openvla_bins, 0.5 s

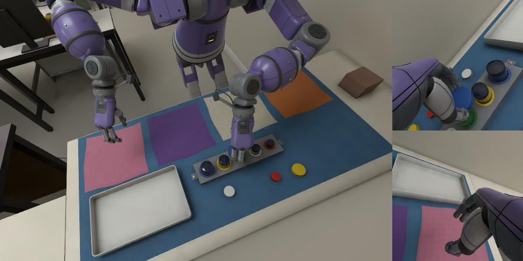R -272 3 662, 9 53 84, -19 84 -51, 50, tips 15 14 125, 24 79 126, 6 79 126, -10 40 66. L 134 66 629, 9 53 85, 4 -85 53, 41, tips 15 -19 124, 24 -75 125, 7 -74 125, -10 -43 56. Base. Camera 674, -9 -53 -84

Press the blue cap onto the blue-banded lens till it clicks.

128 128 128 128 128 128 133 128 128 128 128 128 128 128 128 128 128 128 128 69 152 120 129 135 140 68 128 128 128 128 128 128 128 128 128 128 128 128 128 128 128
